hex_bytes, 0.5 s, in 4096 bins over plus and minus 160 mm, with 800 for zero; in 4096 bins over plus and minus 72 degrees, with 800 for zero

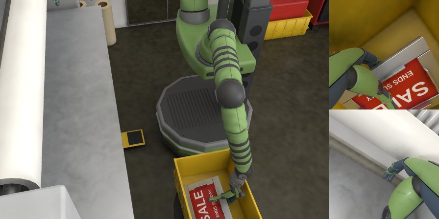R -375 750 1236, 0 100 0, -98 0 -21, 118, tips 15 -28 141, 23 110 144, 6 110 144. L 222 1439 673, -75 65 -11, -64 -76 -10, 56, tips 14 -7 146, 23 -78 144, 6 -78 144. Camera 1930, 0 76 65, 100 1 0

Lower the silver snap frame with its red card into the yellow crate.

8008008008008008000008008008008008008008008008007E77427CB9898027FD00080A94D7D87EE6077C680D6DF803
